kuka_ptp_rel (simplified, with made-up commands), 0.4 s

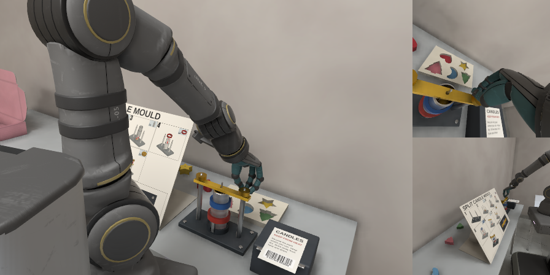R joints 42 -11 21 140 -34 18 53, 381 -148 947, 0 0 -100, 72 -69 1, 0, tips 25 41 99, 17 50 104, 3 54 105. Torso joints 525. Base. Camera -251 -199 1313, 91 22 -36, 26 -96 7

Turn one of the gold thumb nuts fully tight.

PTP_REL {A1 -0.05, A2 -0.06, A3 -0.04, A4 0.05, A5 0.05, A6 0.01, A7 -0.05}
SET_thumb({thumb_x -3.7, thumb_y -8.0, thumb_z 4.6})
SET_index({index_x 1.0, index_y 3.8, index_z 2.4})
SET_middle({middle_x -0.2, middle_y 3.4, middle_z 0.7})
SET_base({forward 0.4, left 0.1, turn_left 0.02})
